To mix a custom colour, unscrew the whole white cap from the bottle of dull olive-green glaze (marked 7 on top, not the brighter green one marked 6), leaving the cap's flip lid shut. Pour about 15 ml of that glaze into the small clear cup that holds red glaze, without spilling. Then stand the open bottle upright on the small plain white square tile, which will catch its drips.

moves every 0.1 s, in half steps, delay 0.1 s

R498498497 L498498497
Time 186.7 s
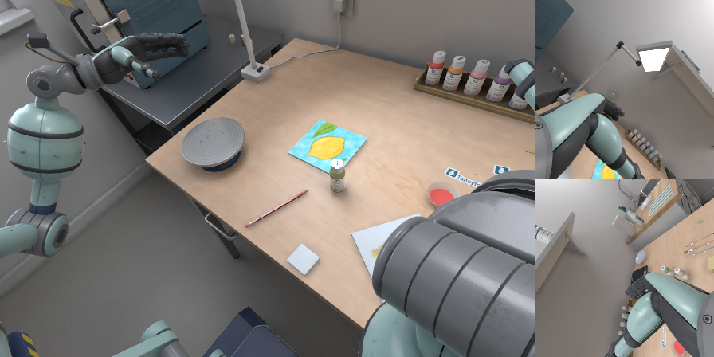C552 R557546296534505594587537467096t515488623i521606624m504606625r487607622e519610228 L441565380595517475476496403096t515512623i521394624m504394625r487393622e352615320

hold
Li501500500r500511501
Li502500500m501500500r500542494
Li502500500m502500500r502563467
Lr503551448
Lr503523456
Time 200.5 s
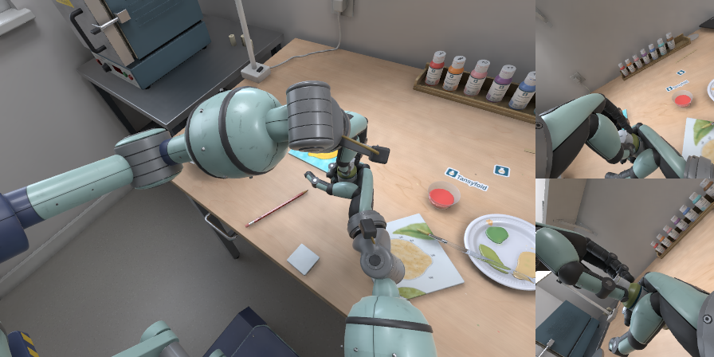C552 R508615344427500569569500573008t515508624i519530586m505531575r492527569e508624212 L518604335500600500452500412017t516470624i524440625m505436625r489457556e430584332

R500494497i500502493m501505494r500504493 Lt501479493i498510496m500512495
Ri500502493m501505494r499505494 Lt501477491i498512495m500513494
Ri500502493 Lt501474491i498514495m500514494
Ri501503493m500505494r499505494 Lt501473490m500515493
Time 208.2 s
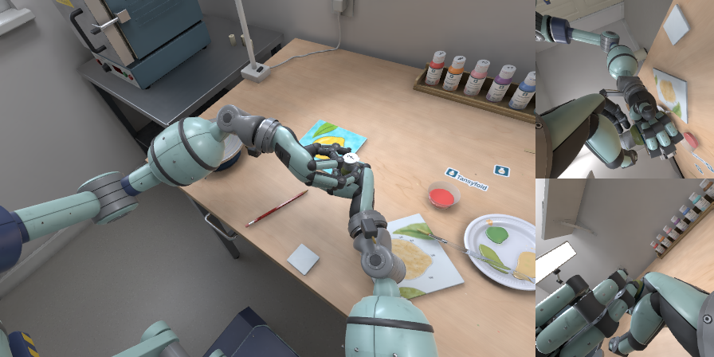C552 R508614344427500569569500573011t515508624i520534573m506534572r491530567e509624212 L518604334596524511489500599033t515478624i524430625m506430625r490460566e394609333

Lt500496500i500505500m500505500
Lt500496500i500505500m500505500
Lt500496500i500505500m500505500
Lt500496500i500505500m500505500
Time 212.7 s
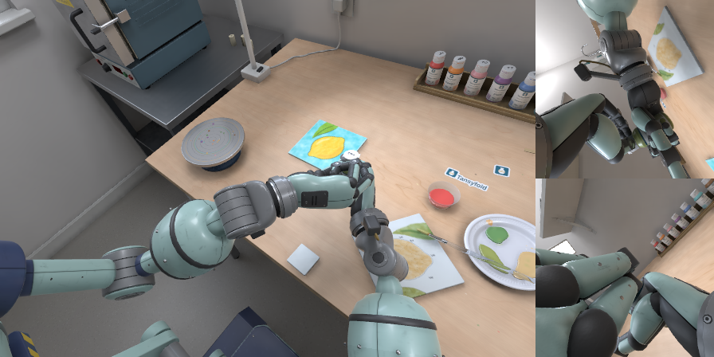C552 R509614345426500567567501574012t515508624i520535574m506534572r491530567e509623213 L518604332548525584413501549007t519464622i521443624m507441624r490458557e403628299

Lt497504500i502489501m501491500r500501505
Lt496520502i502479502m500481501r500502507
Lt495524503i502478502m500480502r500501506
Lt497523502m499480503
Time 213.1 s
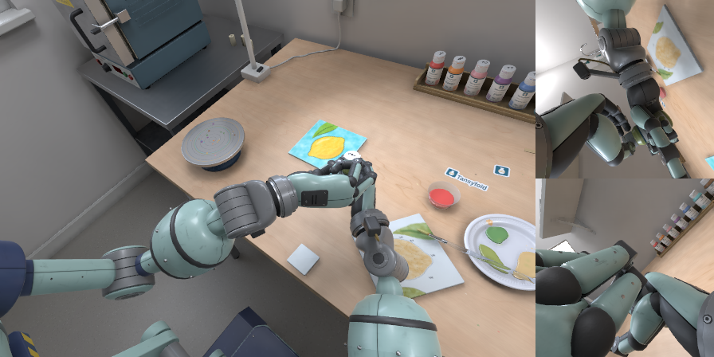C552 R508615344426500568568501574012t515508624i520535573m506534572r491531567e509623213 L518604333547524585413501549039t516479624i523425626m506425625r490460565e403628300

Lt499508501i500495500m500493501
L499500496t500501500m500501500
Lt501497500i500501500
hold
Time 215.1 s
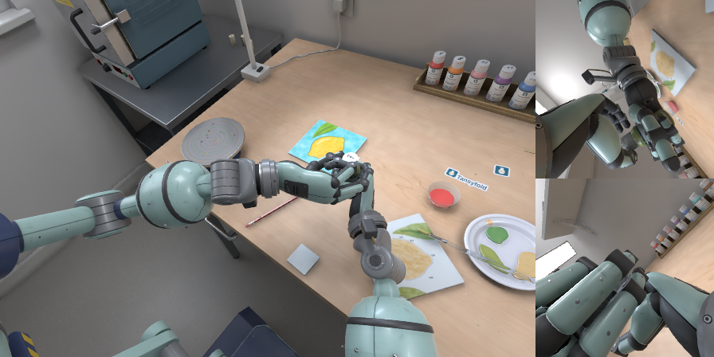C552 R508614344427500569569500573012t515508624i520535573m506534572r491531567e508624212 L519604333580516558441502581040t515481624i524426626m506426625r490460567e386608334

L497500500504532495500
L496498498504528495500r500500499
L494500502502524496500t500499500
L494502502503522498500
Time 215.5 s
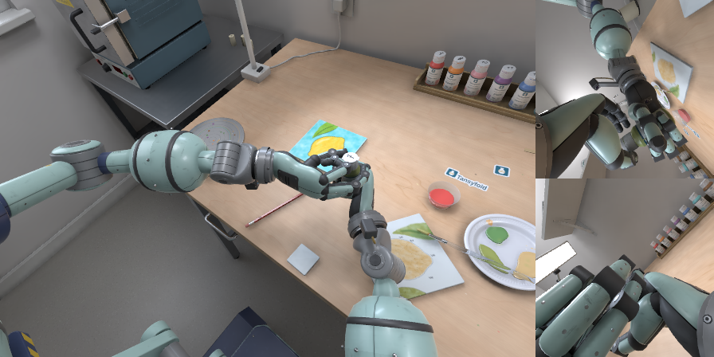C552 R508614344427500569569500573012t515508624i520535573m506534572r491531567e508624212 L519604333591511540459502591040t515481624i524426626m506426625r490460566e385585349

L495500504503522498500
L499498498503522498500
L499498496502520499500
L498500494502518499500
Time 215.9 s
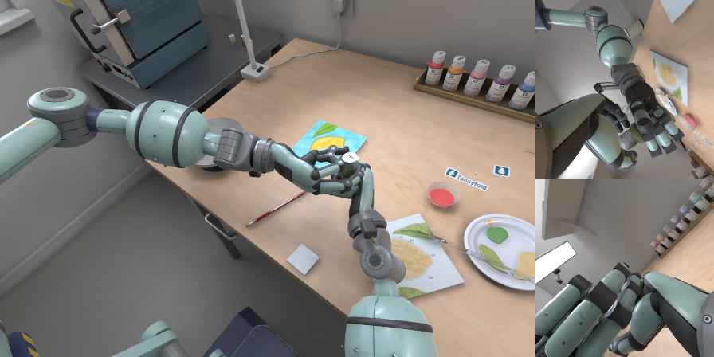C552 R508614344427500569569500573012t515508624i520535573m506534572r491531567e508624212 L519603335596507526473500596040t515481624i524426626m506426625r490460566e390566354

hold
L498500497500504500500
hold
hold
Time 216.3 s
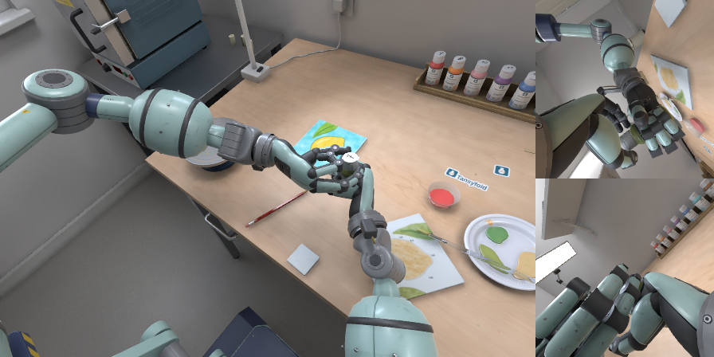C552 R508614344427500569569500573012t515508624i520535573m506534572r491531567e509624212 L519604334598507520480500598040t515481624i524426626m506426625r490460566e392563355

Lt500499500i500502500m500502500
Lt500495500i500505500m500505500
Li500506500m500505500
Lt500496500i500506500m500505500
Lt500501500i500506500m500505500
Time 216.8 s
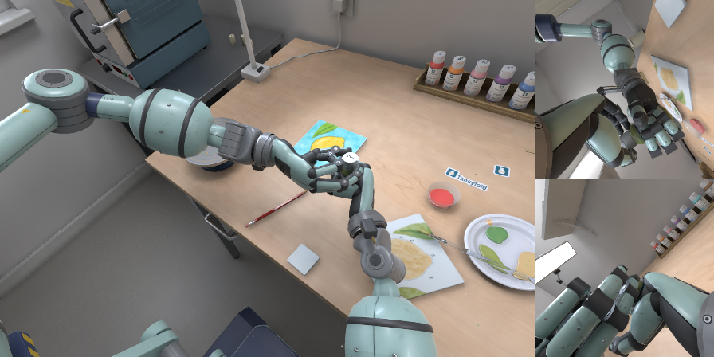C552 R508614344427500569569500573012t515508624i520535573m506534572r491531567e509624212 L519604334598507520480500598031t515477624i524432626m506431625r490460566e392563355

Li500506500m500505500
Li500506500m500505500
Li500506500m500505500
Li500506500m500505500
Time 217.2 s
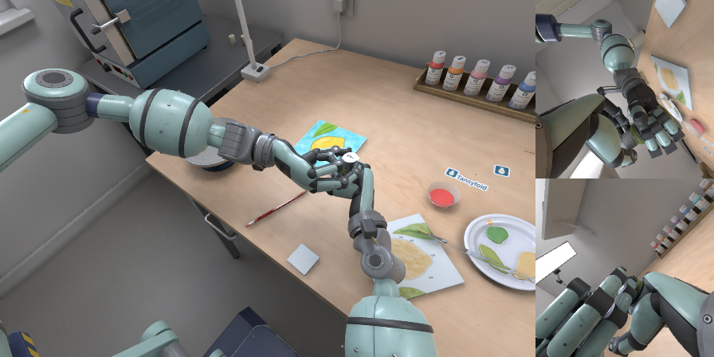C552 R508614344427500569569500573012t515508624i520535573m506534572r491531567e508624212 L519604334598507520480500598026t515479624i524438626m506437625r490460566e392563355

Li500501500m500505500
Lm500505500
Lm500506500
Lt501488498i499508498m500505498
Lt503463488i496520492m499515491r500500498
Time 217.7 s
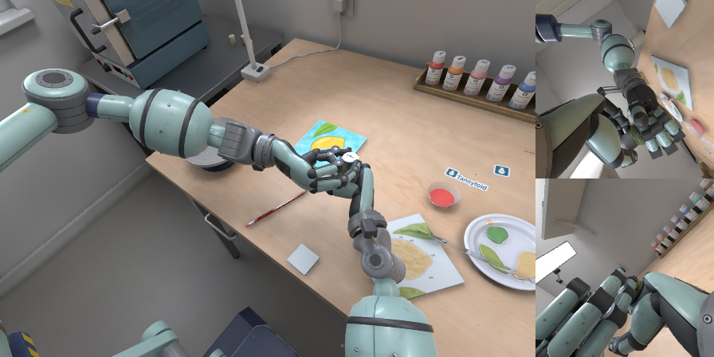C552 R508614344427500568568500573012t515508624i520535573m506534572r491530567e509624213 L519604334598507520480500598022t515479624i524440626m507443626r490460566e392563355

Lt507445470i494530485m498525482r500500497
Lt509441462i493533481m497529479r500500497
Lt509441461i494534481m497530479r500500497
Li493533481m498529480r500500497
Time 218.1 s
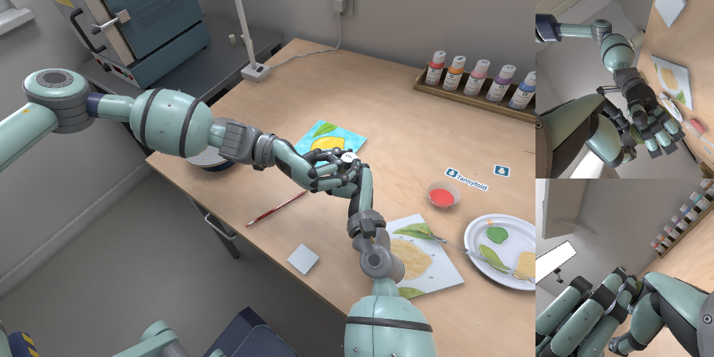C552 R508614344427500568568500573012t515508624i520534573m506534572r491530567e509624213 L519604334598507520480500598016t515475624i524444625m506445624r490460562e392563355

Li493531482m498528482r500500497
Lr500500497
hold
Lt505453478r500499498
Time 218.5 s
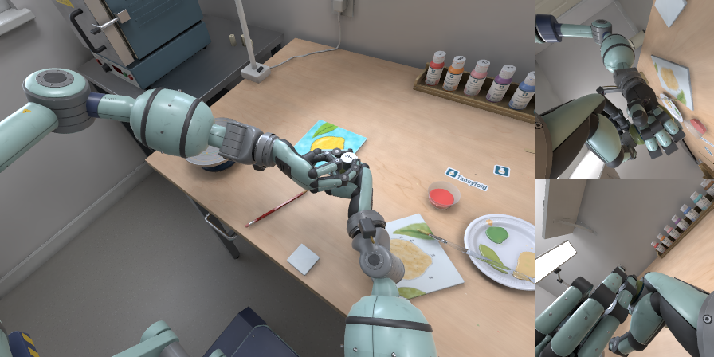C552 R508614344427500568568500573012t515508624i520534573m506534572r491530567e508624213 L519604334598507520480500598016t515476624i524444625m506445624r490460559e392563355

Lt496482499
hold
Lt497477498i494527484m498524484
Lm498519486
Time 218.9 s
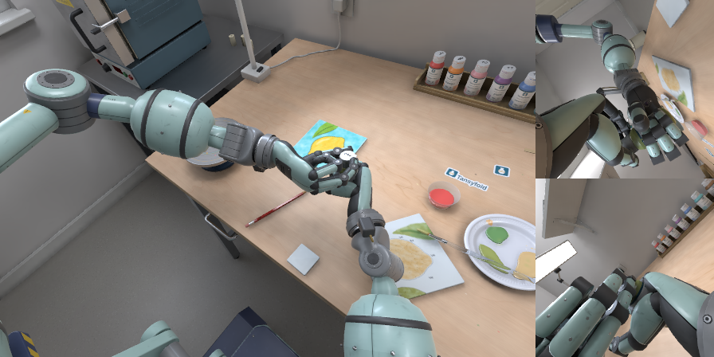C552 R507614345427500568568500573012t515508624i520535574m506534573r491531567e509623213 L519604333598507520480501598019t514486627i522451623m506453621r490459557e392563354

Lt498472497
L495498504503500500500t497474498m498517487
hold
hold
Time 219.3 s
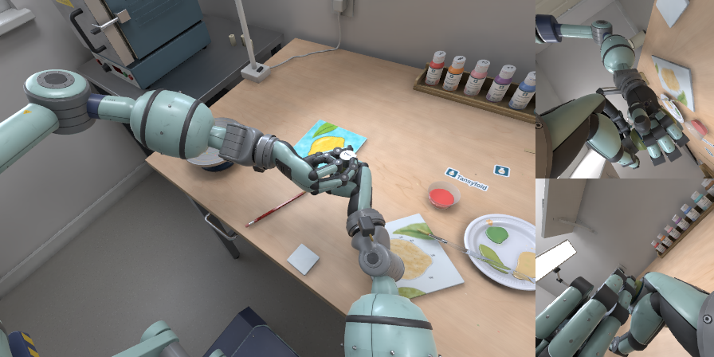C552 R507614345427501568568500573012t515508624i520535574m506534573r491531568e509623213 L519604333598507520480500598020t514487628i522451623m506453621r490459557e392563354

hold
Lt493501498i498504496m498501494r500504501
Lt493505496i497503496m498499495
Li497503496m498499495
Lt497505497i499509494m501504494
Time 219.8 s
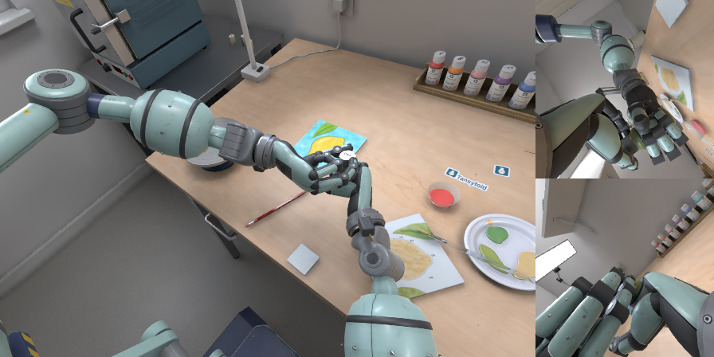C552 R507614345427501568568500573012t515508624i520535574m506534573r491531567e509623213 L519604334598507520480500598025t508489626i520448622m503450618r490462558e392563355

L494498502i501515490m502509494
Li501521487m502513495
Li500520488m501514497
Li499517491m501513499
